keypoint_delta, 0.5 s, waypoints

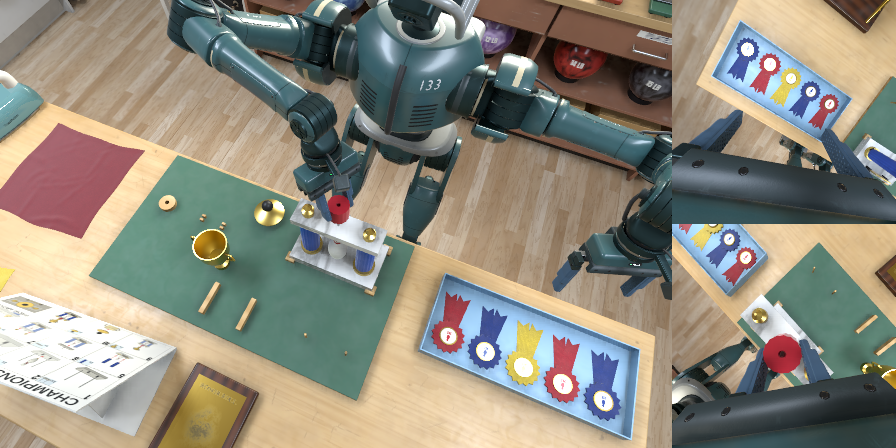R 7 702 386, 19 95 -25, -80 1 -60, 43. L 456 689 223, -2 98 -21, -100 -1 7, 110. Base. Camera 984, 1 90 45, 100 -1 0

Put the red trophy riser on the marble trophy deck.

R500512500492500494508500506 L500500500 B500500500
